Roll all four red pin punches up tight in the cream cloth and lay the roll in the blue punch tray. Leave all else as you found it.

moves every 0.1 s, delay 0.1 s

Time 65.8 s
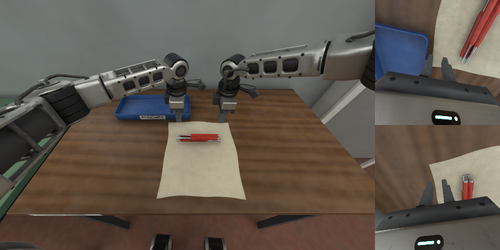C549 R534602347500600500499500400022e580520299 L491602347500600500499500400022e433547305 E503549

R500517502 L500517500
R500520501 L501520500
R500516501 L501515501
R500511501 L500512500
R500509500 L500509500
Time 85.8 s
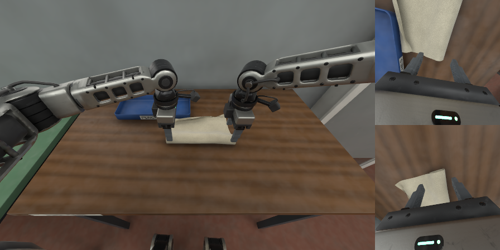C549 R540598327500600500499500400068e596515290 L485598328500600500498500400068e418548301 E503549

hold
hold
R502508500 L499508500
R503515500500500500497 L499515500500500500497
R503520500 L499520501
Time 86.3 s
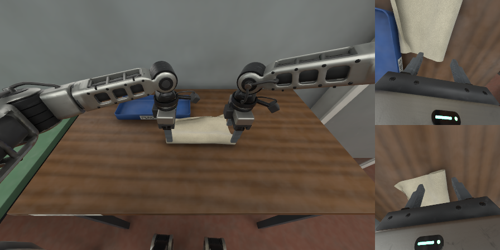C549 R541600327500600500499500400066e596516291 L485600327500600500498500400068e418548301 E503549

R501521500 L499521501
R501520500 L500520500
R500517500 L500517500
R500510500 L500510500
hold
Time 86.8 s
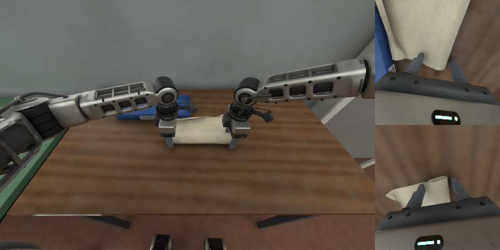C549 R541610327500600500499500400065e595521292 L484610328499600500498500400065e419553299 E503549

hold
R500500500500500500477 L500500500500500499477
hold
hold
hold
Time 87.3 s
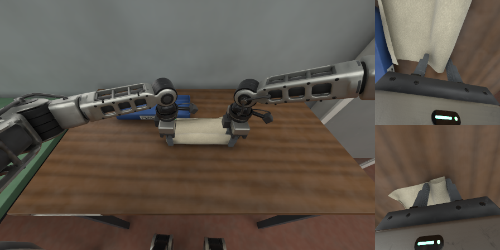C549 R541610327500600500499500400042e595522292 L484610328500600500498500400042e418553299 E503549

R500500500500500500490 L500500500500500500490
R500500500500500500490 L500500500500500500490
R500500500500500500490 L500500500500500500490
R500500500500500500490 L500500500500500500490
R500500500500500500490 L500500500500500500490
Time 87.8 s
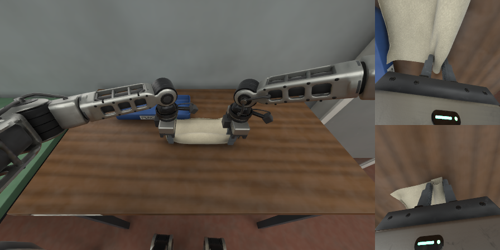C549 R541610327500600500499500400022e595522292 L484610328500600500498500400022e418553299 E503549

R500500500500500500490 L500500500500500500490
R500500500500500500491 L500500500500500501494
R500500500500500500494 L500500500500500501494
hold
hold
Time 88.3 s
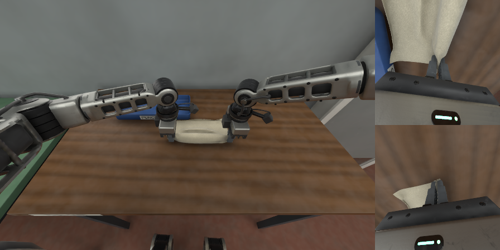C549 R541610327500600500499500400004e595522292 L484610328500600500498500400007e419553299 E503549

hold
hold
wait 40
R500500500 L500500500
R500497500 L500497500
R500494500 L500494500
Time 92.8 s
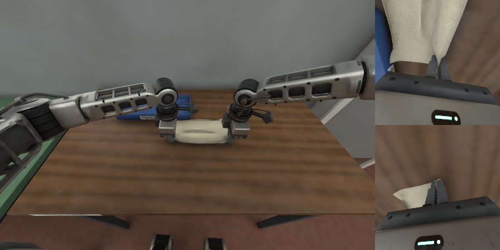C549 R541610327500600500499500400004e595522292 L484610328500600500498500400007e419553299 E503549

hold
R500498500
hold
hold
hold
R502501500 L498501500
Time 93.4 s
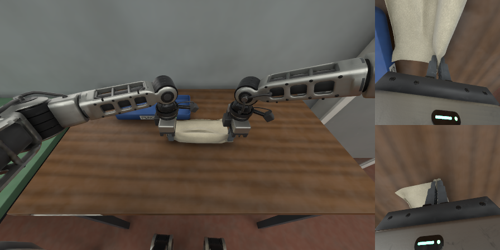C549 R541609327500600500499500400004e595521292 L484609328500600500498500400007e418553299 E503549

R503502500500500500532 L496502500500500500529
R503502500
hold
hold
hold
R500502500 L500502500
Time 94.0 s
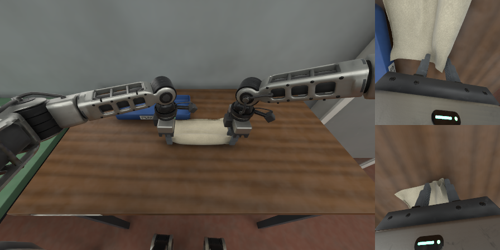C549 R542609327500600500499500400036e596521291 L483609328500600500498500400036e418553299 E503549

R500504500 L500504500
R500504500
hold
hold
R500500500500500500464 L500500500500500499464
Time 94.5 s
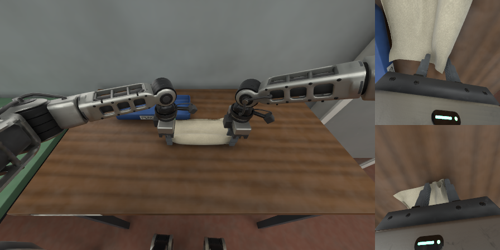C549 R542610327500600500499500400036e595522292 L483610328500600500498500400036e418553299 E503549

hold
hold
R500500500
R500499500
R500497500 L500497500
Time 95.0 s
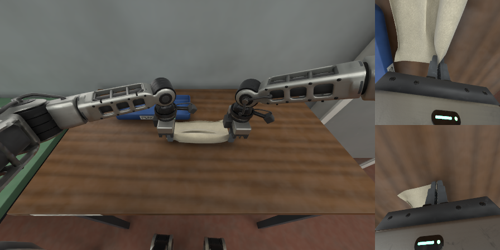C549 R542610327500600500499500400003e595522292 L484610328501600500498500400004e417553299 E503549

R500495500 L500495500
R500495500 L500495500
hold
hold
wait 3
R498490498 L501490498
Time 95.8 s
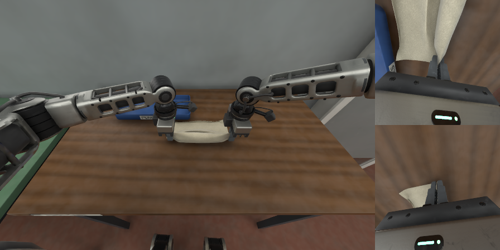C549 R542609327500600500499500400003e596521291 L484609327500600500498500400004e417553299 E503549

R496479495 L503479495
R495470486 L503470486
R497467476e509478489 L501467476
R498466465e513476485 L500466466e492486501
R499467458e515479482 L500466458
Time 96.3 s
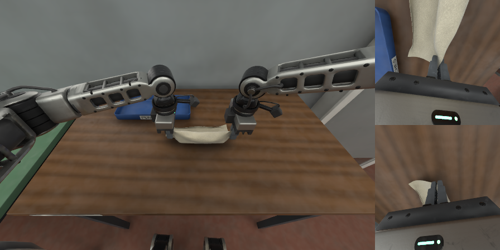C549 R540596319500600500499500400003e600511287 L485596320501600500498500400004e415547300 E503549

R499467455e516481481 L499467454e494481502
R499468454e514482480 L499468454e496477502
R500471453e513484481 L499471453e499472505
R500476453e511486482 L499476453e502473505
R500488459 L499488459e506484503
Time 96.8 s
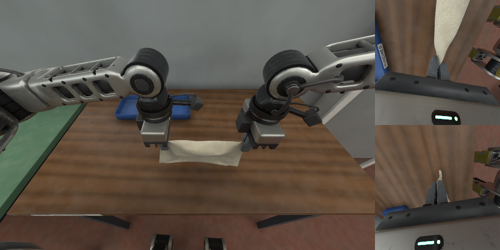C549 R540580295500600501499501400003e607503276 L484580296500600501498501400004e413536301 E503549

R499500468 L499500468
R499504483 L500504482
R500502494
hold
hold
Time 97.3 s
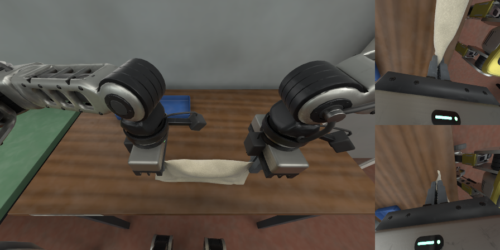C549 R540580284500600500499500400003e608502275 L484580285500600500498500400004e415536302 E503549

hold
hold
hold
hold
hold
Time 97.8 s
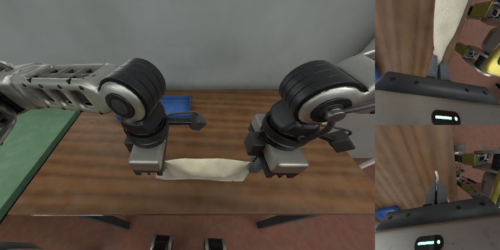C549 R540580284500600500499500400003e608502275 L484580285500600500498500400004e415536302 E503549

hold
hold
hold
hold
R500500501 L500500501
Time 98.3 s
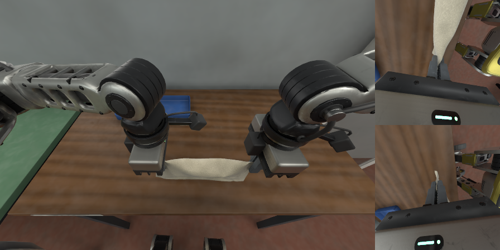C549 R540580284500600500499500400003e608502275 L484580285500600500498500400004e415536302 E503549

R500506510 L500506510
R500512522 L500512521
R500518532 L500518532
R501521538 L500522538
R501523540 L500523541
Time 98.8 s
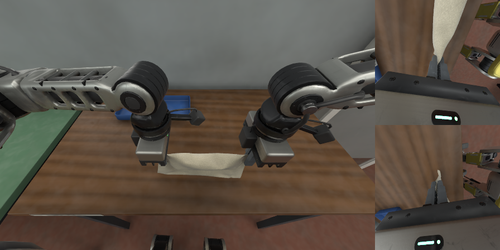C549 R540585292500600499499499400003e606506279 L484584293500600499498499400004e413538301 E503549

R501523540 L500522540
R501522536 L500521537501500500500
R501520533e489510511 L501520533
R501518530e488509511 L501519529e505505502
R501517528e490511510 L500518527
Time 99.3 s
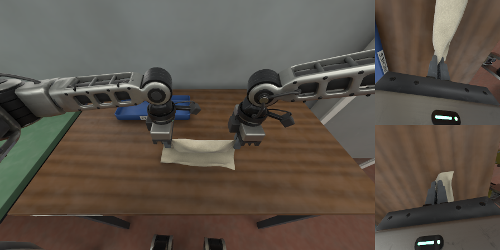C549 R540596312500600499499499400003e601513286 L484596313500600499498499400004e414543300 E503549

R501517525e491511509 L500516526
R502517523 L499517523
R502515517 L498515517
R502513511 L499513511
R501511506 L500511507
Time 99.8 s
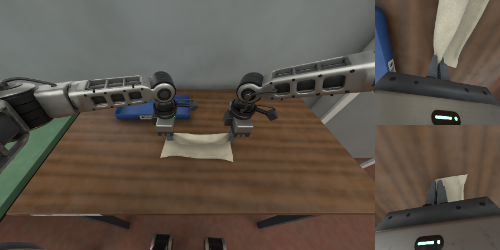C549 R541605325500600499499499400003e596518291 L484605325500600499498499400004e416545301 E503549

R501512504500500500531 L500511505500500500530
L499508503
hold
R500500500
hold
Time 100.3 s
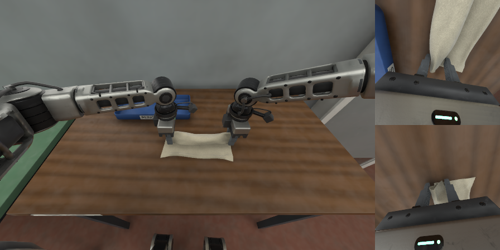C549 R541610327500600499499499400034e595521292 L484610328500600500498500400034e417547301 E503549

hold
hold
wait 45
R500498500 L500498500
R500488500 L500489500
R499477499 L501477499
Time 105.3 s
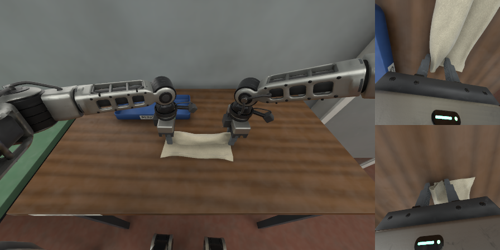C549 R541609327500600499499499400034e595521292 L484609328500600500498500400034e417547301 E503549

R498469496 L502469495
R496469489500500500497 L504469489
R491483474500500500497 L509483474
R486499461500500500490e501491498 L513498461500500500488e502501501
R486506462 L513506461e504503501
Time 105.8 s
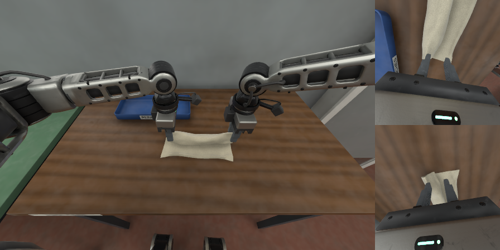C549 R538597319500600500499500400022e598514289 L486597320500600500498500400034e416543302 E503549

R489505472 L510506471
R494504485 L505504484
hold
R499500499 L500500500
hold
